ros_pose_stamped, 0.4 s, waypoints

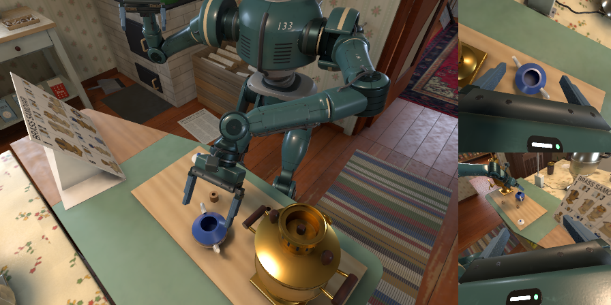R 286 -346 362, 72 52 -46, 63 -77 13, 110. L 660 91 132, 61 -4 -79, -7 -100 0, 110. Base. Camera 930 323 672, -60 -36 -71, -47 88 -4
right_pose: {position: {x: 0.2863, y: -0.3463, z: 0.3621}, orientation: {x: -0.794, y: -0.318, z: -0.504, w: 0.123}}
right_gripper: {position: 0.1100}
left_pose: {position: {x: 0.6597, y: 0.0914, z: 0.1319}, orientation: {x: 0.945, y: -0.033, z: 0.325, w: 0.010}}
left_gripper: {position: 0.1100}
base: {forward: 0.0000, left: 0.0000, turn_left: 0.000}

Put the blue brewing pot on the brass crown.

right_pose: {position: {x: 0.2863, y: -0.3463, z: 0.3624}, orientation: {x: -0.794, y: -0.318, z: -0.504, w: 0.123}}
left_pose: {position: {x: 0.6596, y: 0.0918, z: 0.0477}, orientation: {x: 0.945, y: -0.036, z: 0.326, w: 0.012}}
